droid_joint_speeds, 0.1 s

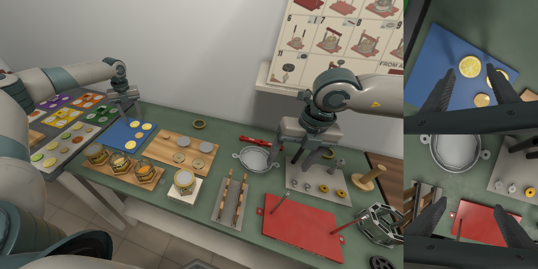R joints 102 34 -98 120 -82 84 -104, 502 -121 158, 0 0 -100, 15 -99 0, 93. L joints 89 64 -99 75 92 -81 50, 623 581 52, 0 0 -100, 63 -78 0, 61. Torso joints 711. Base. Head 20 45. Camera 132 29 588, 66 24 -71, 34 -94 0

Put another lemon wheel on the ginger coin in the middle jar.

[0.00, 0.00, 0.00, 0.00, 0.00, 0.00, 0.00, 0.27, -0.13, -0.02, 0.01, -0.03, -0.02, 0.12, -0.01, 0.52, 0.000, 0.000, 0.000, 0.00, 0.00, 0.00]
